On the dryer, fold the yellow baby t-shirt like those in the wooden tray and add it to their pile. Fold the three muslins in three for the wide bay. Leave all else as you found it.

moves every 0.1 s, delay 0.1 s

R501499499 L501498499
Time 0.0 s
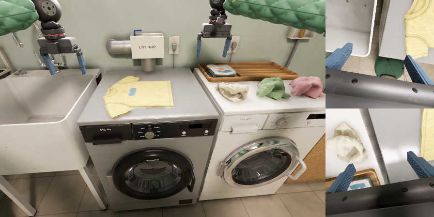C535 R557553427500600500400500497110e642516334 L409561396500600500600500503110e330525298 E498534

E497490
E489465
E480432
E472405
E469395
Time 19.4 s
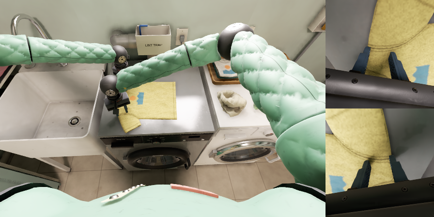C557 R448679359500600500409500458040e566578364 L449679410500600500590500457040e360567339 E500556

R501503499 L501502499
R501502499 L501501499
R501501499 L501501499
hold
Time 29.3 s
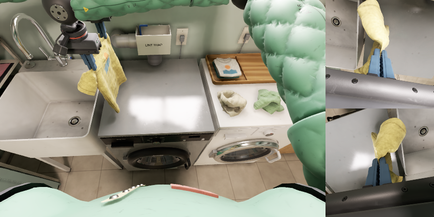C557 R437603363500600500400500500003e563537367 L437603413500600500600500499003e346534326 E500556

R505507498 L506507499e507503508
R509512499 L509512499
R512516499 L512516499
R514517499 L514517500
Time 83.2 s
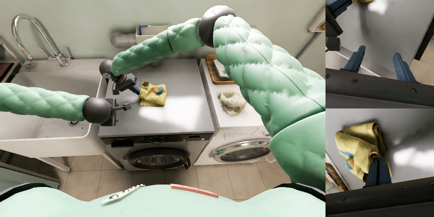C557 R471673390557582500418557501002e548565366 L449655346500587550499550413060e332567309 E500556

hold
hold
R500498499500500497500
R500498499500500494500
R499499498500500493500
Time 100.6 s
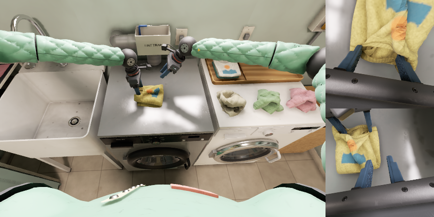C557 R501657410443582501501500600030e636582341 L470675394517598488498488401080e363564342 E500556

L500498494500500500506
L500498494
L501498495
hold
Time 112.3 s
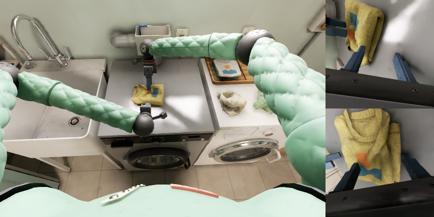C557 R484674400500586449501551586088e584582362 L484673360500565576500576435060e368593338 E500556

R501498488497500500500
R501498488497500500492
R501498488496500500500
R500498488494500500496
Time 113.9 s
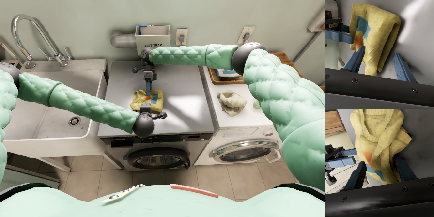C557 R484674385499565424501576565059e582592360 L484674362500564576500576436060e368593338 E500556

L501499502
hold
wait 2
L501499501
L501499503
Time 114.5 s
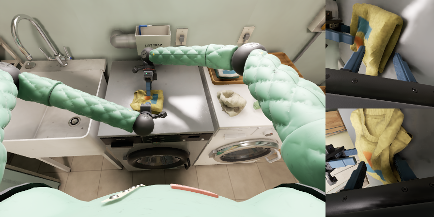C557 R484674385499565424500576565059e582592360 L484674362500564576500576436060e368593338 E500556

L501499506e501495503
L501499507500500500497
L501500509
L501500509
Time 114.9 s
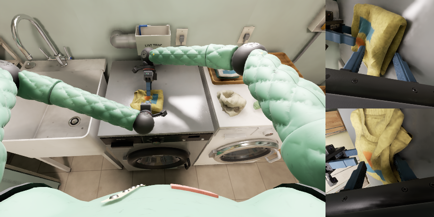C557 R484674385499565424500576565059e582592360 L484673365500564576500576436060e368592339 E500556

L500500510
L501499508
L501499506
L501499504
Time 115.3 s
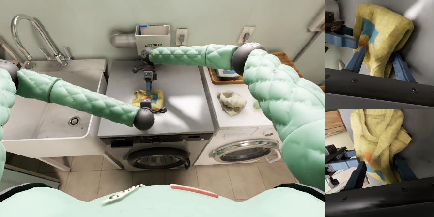C557 R484673385499565424500576565059e582592360 L484674369500565576500576435057e368591339 E500556

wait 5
L502500499
hold
hold
R501501502500500500487 L502501498501500500489
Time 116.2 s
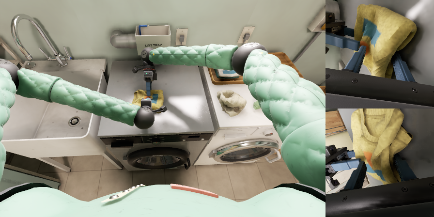C557 R484674385499565424500576565059e582592360 L484674370500564576500576436057e368591339 E500556

R501503504500500500479 L502503496500500500481
R501505505504500500500 L501505496496500500500e501498501
R500506504508500500483 L501504497492500500495e499493502
R500504501512500500500 L501503498489500500500e498491502
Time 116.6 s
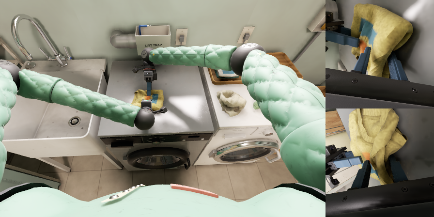C557 R484675387500566425501575566038e581592360 L484675369500566575500575434038e369591340 E500556

R501503499514500501496 L501503497487500500496
R502502499515500501500 L501502498486500500500
R501502499515500500495 L501502498486500500495
R500502500514500500500 L501503498486500500500e500488504
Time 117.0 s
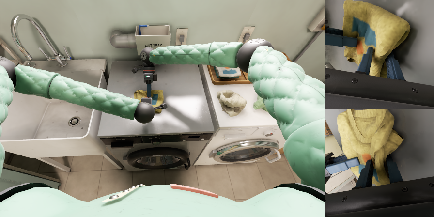C557 R484677387499580440500560580024e587587360 L484677368500580561500561420024e367587340 E500556

R501502502512500500494 L501502498488500500494
R501502502508500500500 L501501497492500500500
R501502502504500500493 L500502496495500500493
R501500502 L500502496
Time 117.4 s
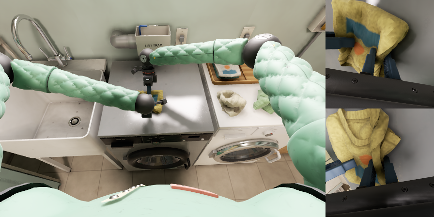C557 R484679388500588452500548588011e589584361 L484679368500588548500548412012e367584341 E500556

R501500502501500500494 L501501495499500500494
R501501502 L501501494
R501501504 L501503493
hold
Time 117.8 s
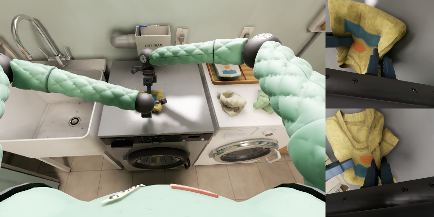C557 R484679389500588453500547588008e589584361 L484679368500588548500548412007e367585341 E500556

hold
hold
L501502494
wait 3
R502500501 L501501496
R502498499 L501500498
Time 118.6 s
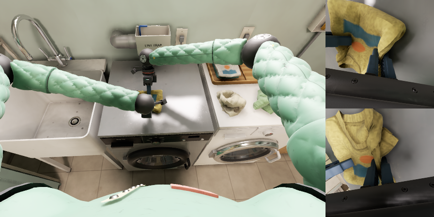C557 R483679389500588452500548588008e588584361 L484679368500588548500548412007e367585341 E500556

R502496498 L501498500
R501494497 L501495500
R501491497499500500500 L501492500501500500500
R501488498496500500500e492499502 L501489499504500500500
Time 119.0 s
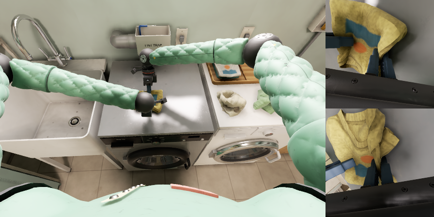C557 R484678388500588453500547588007e590583361 L484678368500588547500547412006e367583341 E500556

R501485499495500500500 L501486498506500501500
R501483500495500500500 L501484498506500501500e501494503
R501482500495500500500 L501483498506500500500
R501481500494500500500 L501481498506500500500
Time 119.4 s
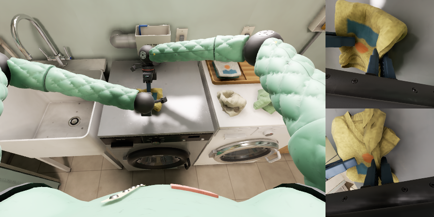C557 R484672388500584446501554584007e589581361 L484672368500584554500554416006e366582341 E500556

R501481499494500501500 L501482497505500500500
R501481499494500501500 L501482498506500500500
R501483500495500500500 L501484498506500500500
R501485500494500500500 L501485498506500500500
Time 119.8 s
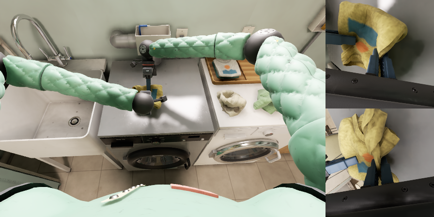C557 R484665388499580440500560580007e589580362 L484665368501579561500561421006e365580341 E500556

R501488500494500500500 L501488498506500501500
R501492499495500500500 L501492498505500501500
R501495499497500500500 L501496499503500500500e502497502
R501497499 L501498498e500497501
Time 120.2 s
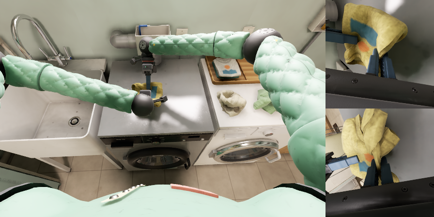C557 R484662388499575434500566575007e588580362 L484661368500575567500567425006e366580341 E500556

hold
hold
hold
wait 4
R503496500500503500500 L501496499500503501500
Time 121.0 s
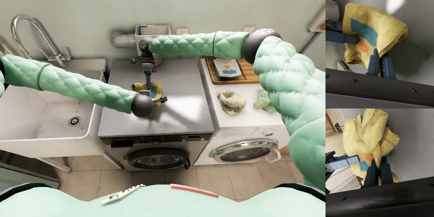C557 R484661388499575434500566575007e588580362 L484661368501574567500567426006e366580341 E500556

R504493500500506500500 L501494499500506501500
R507492500500508500500 L502492499500507500500
R509492499500508500500 L503492499500508500500
R511492500500509500500 L504492500500509500500
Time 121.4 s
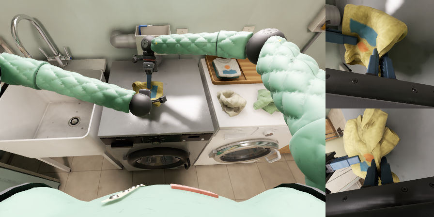C557 R485659388494575434507566574007e594580361 L484660368505574567494567426006e363576340 E500556

R512492501500510500500 L505492501500510500500
R514492502499511500500 L506492502500511500500
R515492503500511500500 L507492503500512500500
R517492504500512500500 L508492504500512500500e496484500
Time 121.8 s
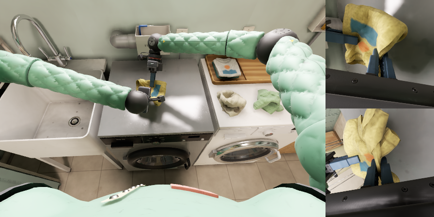C557 R489657388486575435516567573007e600579359 L485657369514574565485567427006e361573339 E500556

R518492504500513500500 L509492506501512500500e499483502
R519492505500513500500 L510492507500513500500e498484501
R520492506500514500500 L511492508500513500500e498485501
R520492507500514501500 L511492510500513500500
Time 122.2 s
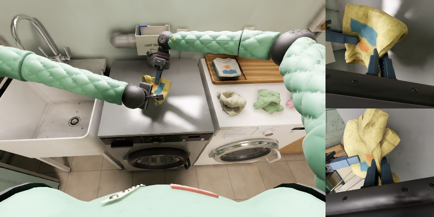C557 R497654390474575439530566569007e614577354 L489654373527574561470567432006e358565339 E500556

R521492508500514501500 L511492512500514500500
R522493508500514500500e521497491 L512492513500514500500
R522493509499514500500 L513492513500514500500
R522492510500515500500 L513492515500515501500
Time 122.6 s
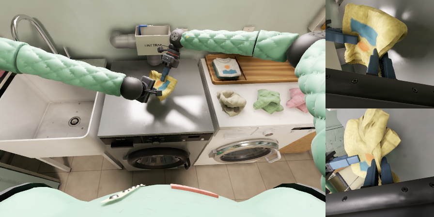C557 R505651394462575446542567561007e625575349 L494651378538574555458567439006e359558340 E500556

R521492511500515500500 L513492516500515501500
R522491511500515500500 L513492517500515500500
R522492511500514500500 L513493517500514500500e520470514
R521492511500514500500 L513492518500514500500e525466516
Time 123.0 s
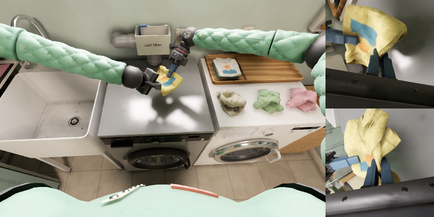C557 R512649398452574453553567552007e633574345 L499649384548574547447567448006e361550342 E500556

R520492512500515500500 L514492519500514500500e528463517
R520494512500515499500 L513494520500515500500e532463517
R518495511500514499500 L512496519500514501500e540459519
R518497511500514500500 L512497520500514501500e547456520
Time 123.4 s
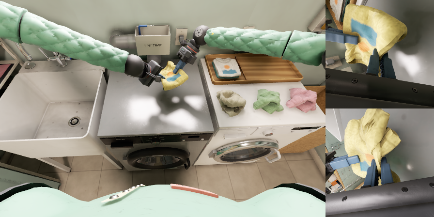C557 R521646404443574465563567539007e644572338 L505646394558574535437567462006e373533349 E500556

R517498511500514500500 L512497519500513501500e555454520
R516499511500513500500 L511499518500513500500
R514498509500512500500 L510498517500512500500
R511498507500511500500 L507498514500510500500
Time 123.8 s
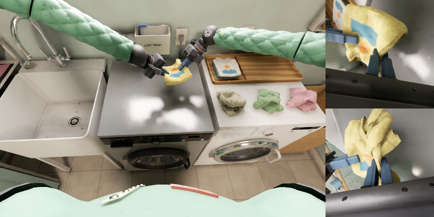C557 R527646408438574475569567527007e648571334 L509646401562574525431567473006e387520353 E500556

R508498505500508499500 L506498511500508500500
R506498505500507499500 L504499509500507500500e534491509
R506498505500508500500 L504499510500508501500e528497508
R507499505500509500500 L504499510500510501500e525502508
